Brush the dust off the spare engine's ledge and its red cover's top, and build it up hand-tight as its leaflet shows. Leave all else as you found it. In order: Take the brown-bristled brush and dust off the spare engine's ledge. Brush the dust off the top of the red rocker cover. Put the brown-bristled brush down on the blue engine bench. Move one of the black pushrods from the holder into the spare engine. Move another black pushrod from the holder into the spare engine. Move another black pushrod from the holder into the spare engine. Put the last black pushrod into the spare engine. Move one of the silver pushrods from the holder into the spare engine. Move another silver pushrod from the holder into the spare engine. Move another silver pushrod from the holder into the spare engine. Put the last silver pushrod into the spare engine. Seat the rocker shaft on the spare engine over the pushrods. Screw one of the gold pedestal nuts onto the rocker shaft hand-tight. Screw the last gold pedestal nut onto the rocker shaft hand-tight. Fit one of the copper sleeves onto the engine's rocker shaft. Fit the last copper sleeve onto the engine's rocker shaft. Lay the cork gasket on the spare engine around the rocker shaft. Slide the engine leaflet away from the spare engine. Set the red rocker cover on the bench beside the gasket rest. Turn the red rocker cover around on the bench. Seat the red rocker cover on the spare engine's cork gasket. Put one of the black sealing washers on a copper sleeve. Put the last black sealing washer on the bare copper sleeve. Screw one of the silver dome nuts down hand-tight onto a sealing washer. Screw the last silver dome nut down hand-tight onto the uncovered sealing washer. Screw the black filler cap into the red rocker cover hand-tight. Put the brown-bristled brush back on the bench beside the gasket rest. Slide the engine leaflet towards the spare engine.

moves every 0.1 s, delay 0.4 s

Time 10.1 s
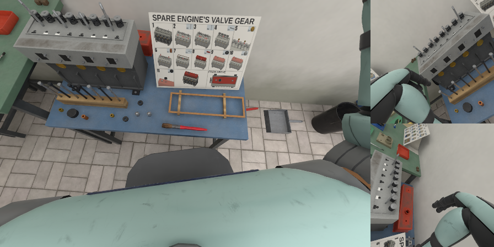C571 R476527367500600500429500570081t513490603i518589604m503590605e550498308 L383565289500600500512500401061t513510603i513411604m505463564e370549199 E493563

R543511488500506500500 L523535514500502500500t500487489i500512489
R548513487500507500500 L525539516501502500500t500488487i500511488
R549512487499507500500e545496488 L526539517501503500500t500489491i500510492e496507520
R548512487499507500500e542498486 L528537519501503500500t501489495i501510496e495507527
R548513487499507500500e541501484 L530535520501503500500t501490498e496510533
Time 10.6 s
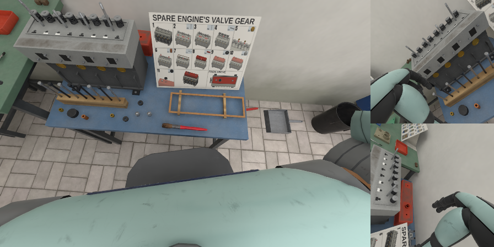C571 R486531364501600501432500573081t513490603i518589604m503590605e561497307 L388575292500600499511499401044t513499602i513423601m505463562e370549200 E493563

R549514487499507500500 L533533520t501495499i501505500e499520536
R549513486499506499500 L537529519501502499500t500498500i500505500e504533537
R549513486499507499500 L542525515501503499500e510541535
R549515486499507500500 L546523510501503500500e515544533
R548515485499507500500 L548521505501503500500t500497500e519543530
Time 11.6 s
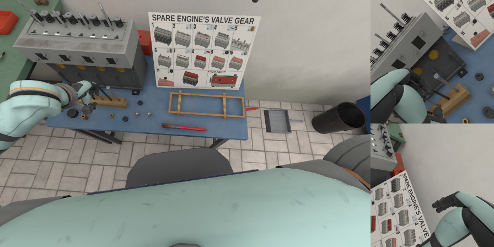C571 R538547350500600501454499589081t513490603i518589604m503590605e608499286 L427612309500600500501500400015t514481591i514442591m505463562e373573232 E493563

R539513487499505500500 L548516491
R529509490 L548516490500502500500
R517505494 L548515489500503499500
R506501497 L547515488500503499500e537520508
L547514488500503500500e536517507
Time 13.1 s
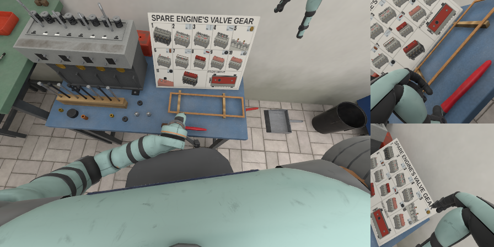C571 R570559340500600500467500594081t513490603i518589604m503590605e626512262 L500643295500600500488500401013t514479591i514442591m505463562e427612248 E493563

hold
hold
R498498499 L499498499
R497498499
L499498499
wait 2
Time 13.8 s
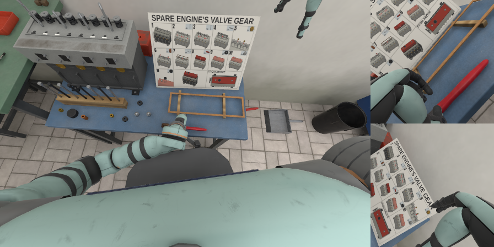C571 R570559340500600500467500594081t513490603i518589604m503590605e626512262 L500644295500600500488500401013t514479591i514442591m505463562e427612248 E493563

L499507500
L499515502
L499515502
L499512501
L500510500
L500508499
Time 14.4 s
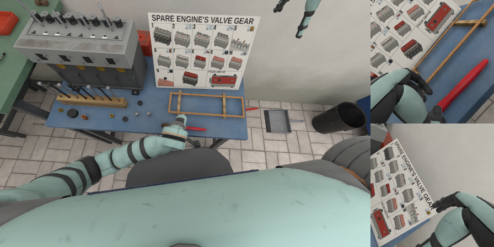C571 R569559340500600500467500594081t513490603i518589604m503590605e626512263 L500645295500600500488500401013t514479591i514442591m505463562e427612248 E493563

Le499499504
hold
hold
hold
L499499500
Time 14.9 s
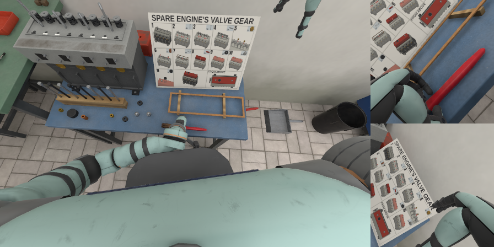C571 R569559340500600500467500594081t513490603i518589604m503590605e626512263 L500653296500600500488500401013t514479591i514442591m505463562e426612249 E493563

L499500500
L499500499t501495500i501505500
hold
L500499499
Li500505500
Lt500502500i500501500
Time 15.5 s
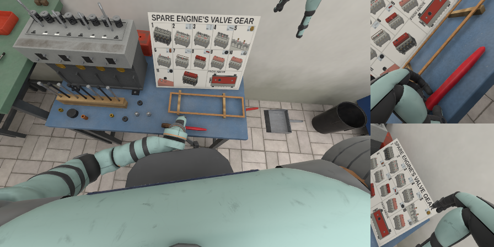C571 R569559340500600500467500594081t513490603i518589604m503590605e626512263 L500653296500600500488500401013t514479591i514442591m505463562e425611250 E493563

L499500499t500496497i501507497m500500499
Lt501487493i502513493m500500497
L499500499t502481489i504517489
L500500499t502482491m500500497
Lt503481490i504518489m500500497
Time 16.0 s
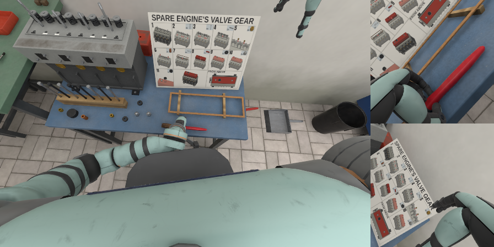C571 R569559340500600500467500594081t513490603i518589604m503590605e626512263 L500653296500600500488500401007t515475591i515448592m505463562e426611249 E493563

L499501499t503482492
Lt503482491m500500497
hold
hold
Lm500500498
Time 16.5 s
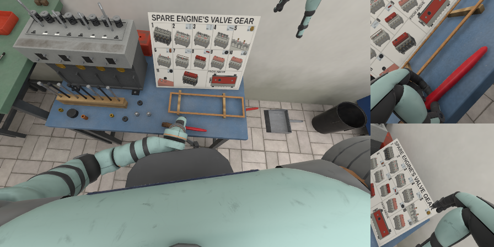C571 R569559340500600500467500594081t513490603i518589604m503590605e626512263 L500653296500600500488500401003t514472589i515450590m505463558e426611249 E493563

hold
hold
Lm500499499
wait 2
E508494
E531476
E564452
E595428
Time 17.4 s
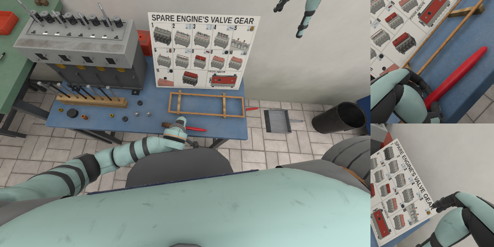C571 R569559340500600500467500594081t513490603i518589604m503590605e626512263 L500653296500600500488500401004t515473589i515450590m505463553e425611250 E493563

E614414
E617412
E603423
E572446
hold
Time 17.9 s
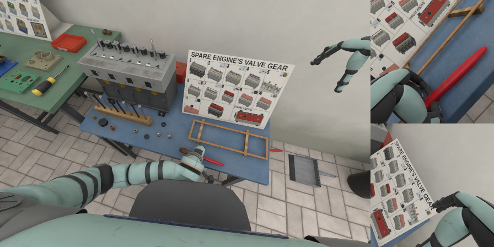C558 R597563311500600500495500600081t513490603i518589604m503590605e630516221 L518658289501600500460500408004t515473589i515450590m505462553e434615266 E509550

hold
hold
hold
hold
hold
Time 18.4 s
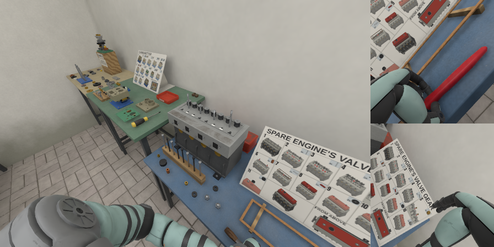C538 R623572258500600500538500593081t513490603i518589604m503590605e615524162 L542666271501600500425500434004t515473589i515450590m505462553e456623285 E535531

hold
L499488500
L499475500
L498468503
L496466508500499499500e500499500
L491465521498498497500e492496511
L487466535496496495500e483492520
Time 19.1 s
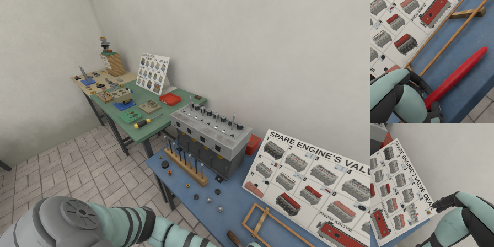C537 R624572256500600500539500592081t513490603i518589604m503590605e614524161 L543663270500600500424500434004t515473589i515450591m505462553e456624285 E535531

L485468543496496493500
L485469545496496493500
L484470544495496493500
L484470543495496493500
L484469542495495493500e475478524
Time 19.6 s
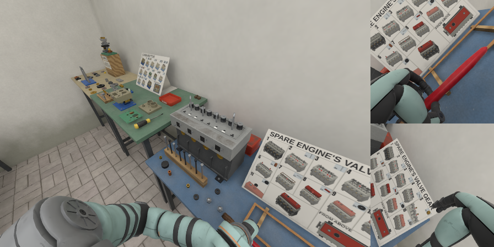C537 R624572256500600500539500592081t513490603i518589604m503590605e614524161 L539644282506600495427501431004t515473590i515450591m505462553e452623289 E535531

L483469542495495493500e475476523
L483468542495496493500
L482468542495496493500
L481468541495496493500
L480469541496496493500
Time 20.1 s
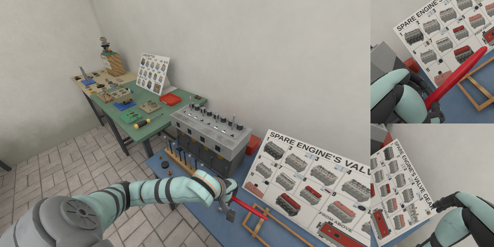C537 R624572256500600500539500592081t513490603i518589604m503590605e614524161 L531628306521597487433504425004t515473590i515450591m505462553e438613302 E535531

L480470541496495493500
L479471542495495493500
L478472542495496492500e485484503
L478474543495496492500e488488501
L477476544495496493500e492488503
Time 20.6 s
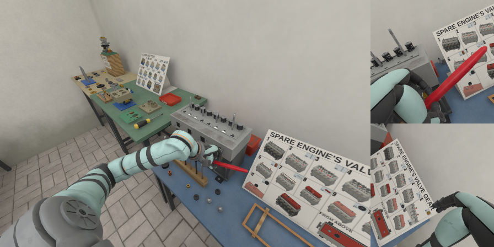C537 R624572256500600500539500592081t513490603i518589604m503590605e614524160 L521610329535592480440505420004t515473590i515450591m505462553e424599311 E535531

L477477543495496493500e495489504
L477479544496495493500e499491505
L477480545496495493500e504492507
L478482546495495493500
L479483546495495493500
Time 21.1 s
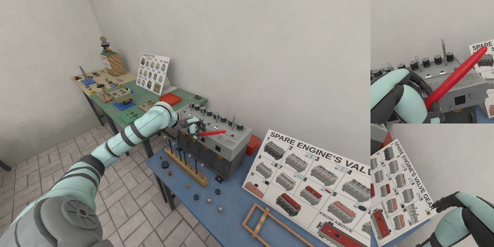C537 R624572256500600500539500592081t513490603i518589604m503590605e614524160 L510596354549583473447504415004t515473590i515450591m505462553e415589313 E535531

L480485547496496493500
L481489549496496494500
L483492550496495494500
L485494548496495494500
L490498539496496495500
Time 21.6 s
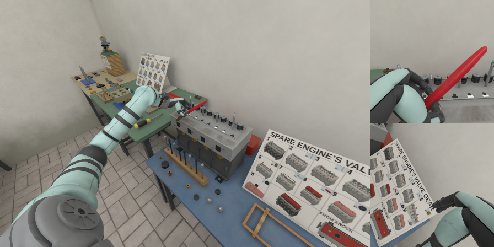C537 R624572256500600500539500592081t513490603i518589604m503590605e614524160 L498585380562572470455502411004t515473590i515450591m505462553e417584317 E535531

L494501526498497497500
L498501512
L500500502500498501500
L500499499
hold
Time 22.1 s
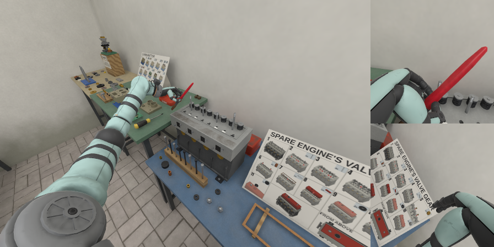C537 R624572256500600500539500592081t513490603i518589604m503590605e614524160 L490582405573561468460500408004t515473590i515450591m505462553e432574327 E535531

L500499498
L499504497500502498500
L497510496500504495500
L499519495500503496500
L503525493499502499500
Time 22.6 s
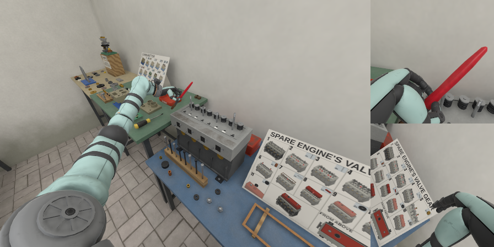C537 R624572256500600500539500592081t513490603i518589604m503590605e614524160 L490583407573561470462499407004t515473590i515450591m505462553e436572329 E535531

L509518487500503500500
L516508480500504500500
L519502475500504500500
L520499474500504500500
L520498474500504499500
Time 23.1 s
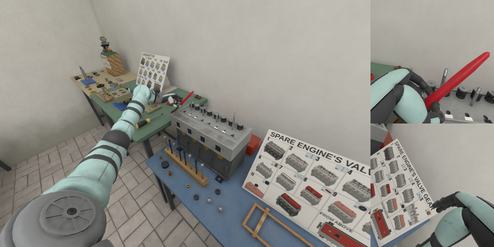C537 R624572256500600500539500592081t513490603i518589604m503590605e614524160 L491592404575557465458500409004t515473590i515450591m505462553e437577327 E535531

L520499475499505499500
L520499475499505500500
L520499475500505499500
L520499475500505499500
L520498475500505499500
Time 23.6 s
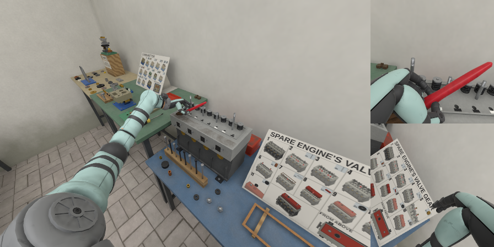C537 R624572256500600500539500592081t513490603i518589604m503590605e614524160 L501593391572557460451501413004t514473590i515450591m505462553e432586323 E535531

L520498475500505500500
L520499474499505500500
L519499474499504499500e507509496
L519499475500504499500
L519499475500505499500
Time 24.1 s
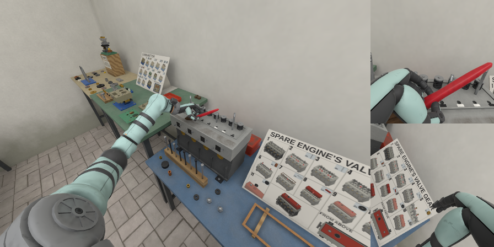C537 R624572256500600500539500592081t513490603i518589604m503590605e614524160 L513594378568557454443501418004t514473590i515450591m505462553e432591320 E535531

L520499475499505500500
L520498475499505500500
L519499475500505499500
L519499475500504499500
L519498475500504500500
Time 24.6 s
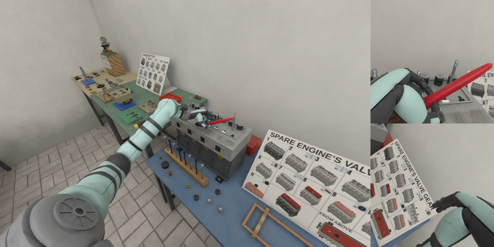C537 R624572256500600500539500592081t513490603i518589604m503590605e614524160 L524594364564557448437501423004t514473590i515450591m505462553e434595318 E535531

L519499475500505500500
L520499475500505499500e515507498
L520498475499505499500e515507498
L519499475500505500500e514505499
L519499475500504500500
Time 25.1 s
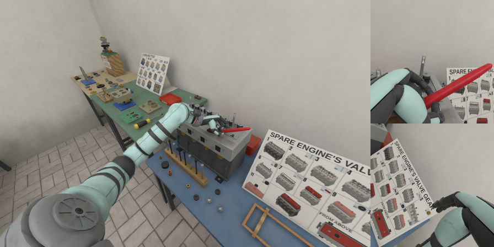C537 R624572256500600500539500592081t513490603i518589604m503590605e614524160 L535594350559557443430501428004t514473590i515450591m505462553e437597317 E535531

L519499475500504499500
L519499476500504499500
L519499475499505500500
L519498475499505500500
L518496477500504500500
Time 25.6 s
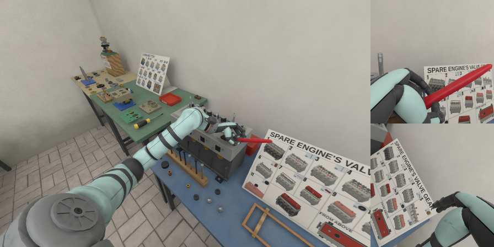C537 R624572256500600500539500592081t513490603i518589604m503590605e614524160 L547594336554557438424501435004t514473590i515450591m505462553e444600316 E535531

L512485484
L505474492500501499500e511491507
L501472496
L500476498
L499485499
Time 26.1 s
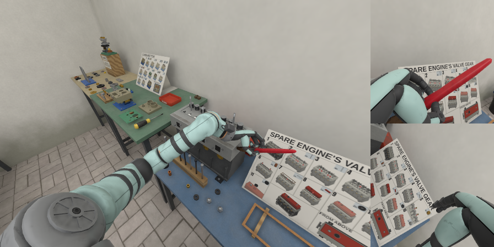C537 R624572256500600500539500592081t513490603i518589604m503590605e614524160 L557593323549557434419500441004t515473590i515450591m505462553e453601316 E535531

hold
L499498500500501500500
hold
hold
L488499510500498500500
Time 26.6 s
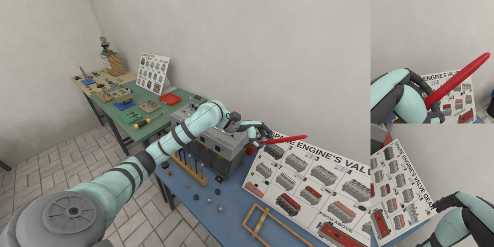C537 R624572256500600500539500592081t513490603i518589604m503590605e614524160 L558582321549556433419501442004t515473590i515450591m505462553e456596320 E535531

L477498522500496500500
L469498531499494499500
L464498537499493499500e475499499
L463498539500493500500e477498499
L463499540500493500500e478495500
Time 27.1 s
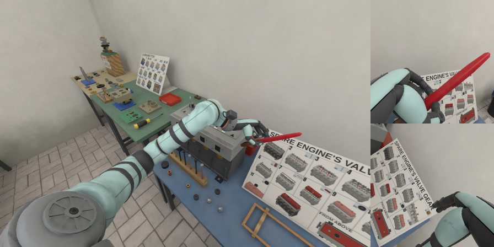C537 R624572256500600500539500592081t513490603i518589604m503590605e614524160 L555582325549556434420501441004t515473590i515450591m505462553e454595320 E535531

L463498539500493500500e479494500
L462498539500493500500e481493500
L463498539500493500500e484493500
L463498539500493500500e487492501
L463498539500493500500e490491502
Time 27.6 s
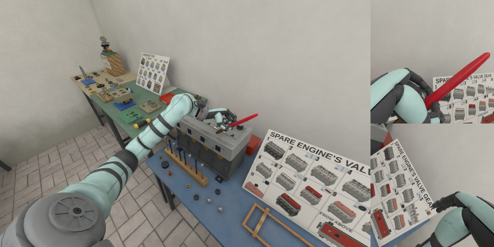C537 R624572256500600500539500592081t513490603i518589604m503590605e614524160 L536582346558555441428501430004t515473590i515450591m505462553e440594320 E535531

L463498539500493500500e492491503
L463499539500493500500e495490504
L463498539499492500500
L464498538499492500500
L464498538500493500500
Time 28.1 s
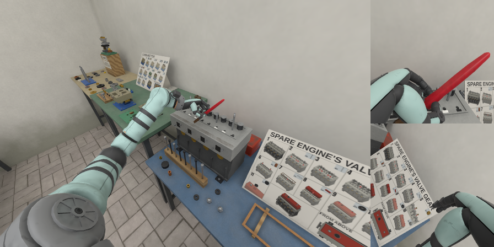C537 R624572256500600500539500592081t513490603i518589604m503590605e614524160 L516582369566555448438501422004t515473590i515450591m505462553e431589320 E535531

L464498539500493501500
L466500537500493501500
L476509526501494501500
L487518513501496501500
L496524503
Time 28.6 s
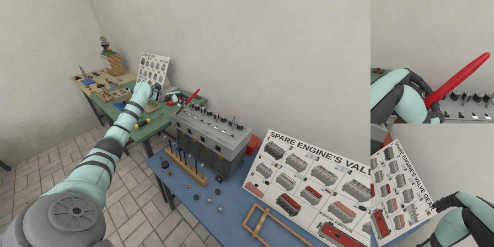C537 R624572256500600500539500592081t513490603i518589604m503590605e614524160 L495581391573553457449500414004t515473590i515450591m505462553e429582323 E535531

L504525494500501500500
L513515484500502500500
L519504476500503500500
L521500473500504500500
L521498473500505500500
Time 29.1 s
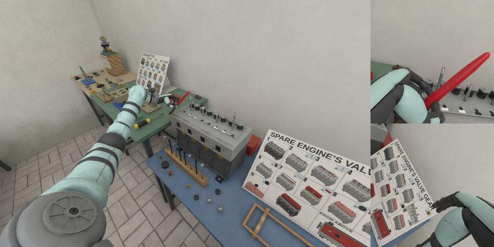C537 R624572256500600500539500592081t513490603i518589604m503590605e614524160 L486591401575554462455499411004t515473590i515450591m505462553e433578326 E535531

L522498473500505499500
L520499476500504499500
L512499485
hold
L499499498499501499500
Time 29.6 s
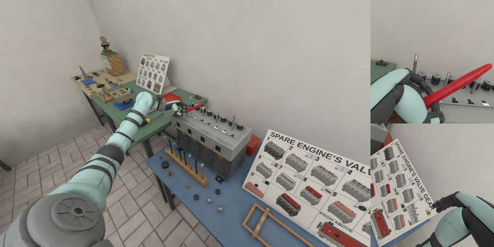C537 R624572256500600500539500592081t513490603i518589604m503590605e614524160 L497593388572554457449500414004t514473590i515450591m505462553e430587321 E535531

L499498499
hold
L501499498
L509499488500502500500
L517499478500504500500
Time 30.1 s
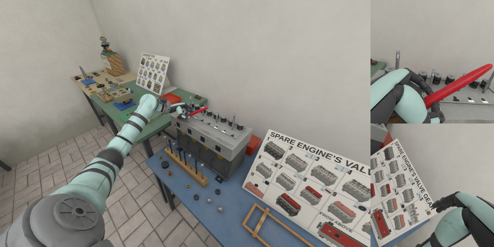C537 R624572256500600500539500592081t513490603i518589604m503590605e614524160 L501594383571553454446500416004t514473590i515450591m505462553e429590319 E535531

L521498474500504499500
L521498473500504499500
L521499474500504500500
L521499474499505499500e507509496
L520499474499505499500e508510496
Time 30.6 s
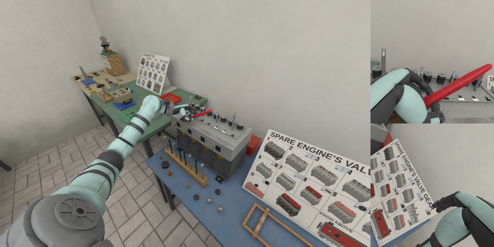C537 R624572256500600500539500592081t513490603i518589604m503590605e614524160 L507594377569554452443500418004t514473590i515450591m505462553e428592318 E535531

L520499474500504500500
L521499474500504499500
L521499474500505499500
L520499474500505500500
L520499474499504499500
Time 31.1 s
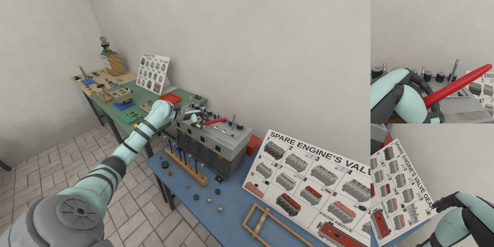C537 R624572256500600500539500592081t513490603i518589604m503590605e614524160 L519594363566553447437500423004t514473590i515450591m505462553e430596315 E535531

L521498474499504499500
L520498474500504500500e513506498
L520499474500505499500
L521499474500505499500
L520499474499504500500
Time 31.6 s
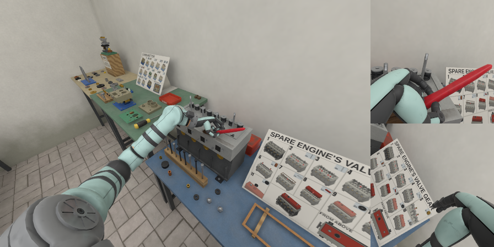C537 R624572256500600500539500592081t513490603i518589604m503590605e614524160 L531594348561553441431500428004t514473590i515450591m505462553e433599314 E535531

L520499474499504500500
L521498474500504499500
L520498474500504499500e518506498
L520499474500505499500e519506497
L519497476500504499500e518503499
